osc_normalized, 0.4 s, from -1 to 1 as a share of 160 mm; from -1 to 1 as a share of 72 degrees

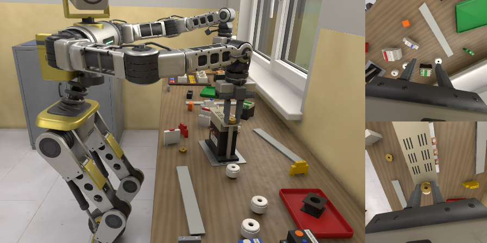R 563 -194 157, 0 0 -100, 95 33 0, 25. L 536 299 231, 0 0 -100, 63 77 0, 48. Base. Camera 490 -1053 502, -9 92 -39, 99 11 3

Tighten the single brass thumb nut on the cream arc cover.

[0.001, 0.002, -0.001, -0.002, 0.002, -0.528, 0.34, 0.000, 0.000, 0.000, 0.000, 0.000, 0.000, 0.12, 0.000, 0.000, 0.000]
